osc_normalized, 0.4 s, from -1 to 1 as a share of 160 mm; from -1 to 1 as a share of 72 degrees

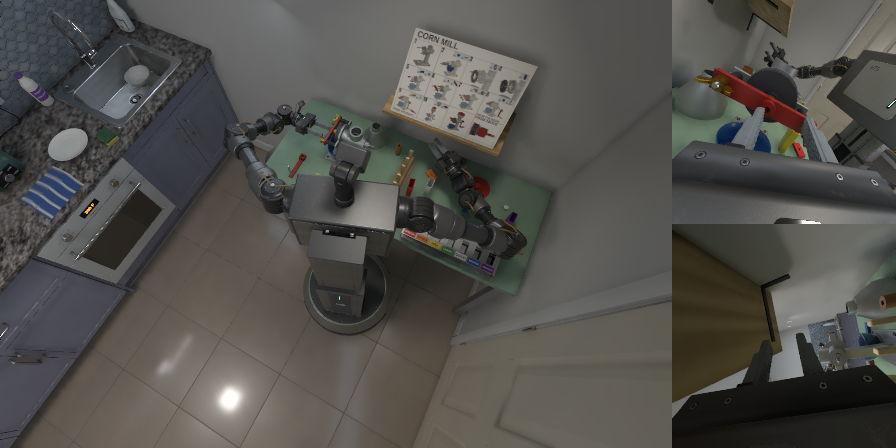R 474 -315 235, 70 67 25, 9 26 -96, 34. L 524 177 174, -33 -95 0, -90 31 31, 54. Base. Camera -454 -101 1489, 37 10 -92, 16 -99 -5

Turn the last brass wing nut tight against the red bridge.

[0.000, 0.000, 0.000, 0.000, 0.000, 0.000, 0.38, -0.028, 0.010, 0.025, 0.000, 0.000, 0.000, 0.02, 0.000, 0.000, 0.000]
